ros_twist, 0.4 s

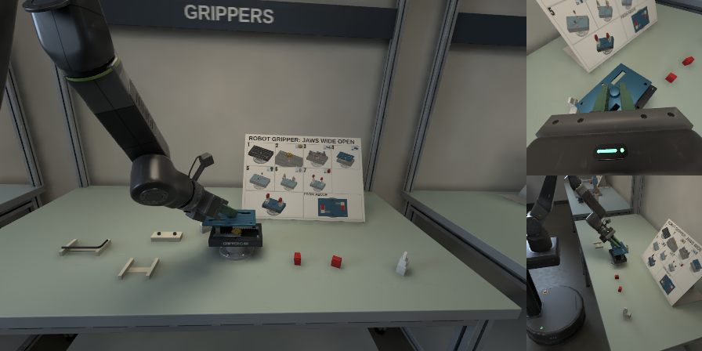R 557 -192 109, 62 -54 -57, -66 -75 0, 19. Base. Camera -1 -278 396, 95 0 -32, 1 -100 4

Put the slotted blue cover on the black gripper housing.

twist: {linear: {x: -0.027, y: -0.042, z: -0.003}, angular: {x: 0.00, y: 0.00, z: 0.00}}
gripper: {position: 0.000}
cmd_vel: {linear: {x: 0.000, y: 0.000}, angular: {z: 0.000}}
